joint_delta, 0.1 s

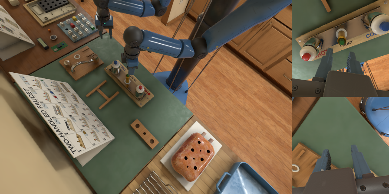R joints 25 3 106 0 -110 101, 416 -372 982, 0 0 -100, -81 59 0, 44. L joints -35 25 85 0 -111 1, 490 -72 1037, 0 0 -100, -55 -83 0, 32. Torso joints 830. Base. Camera 806 243 1702, -37 -21 -91, -71 69 13

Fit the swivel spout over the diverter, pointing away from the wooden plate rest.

R497502496499501503500 L503502495501502498500 B504501505
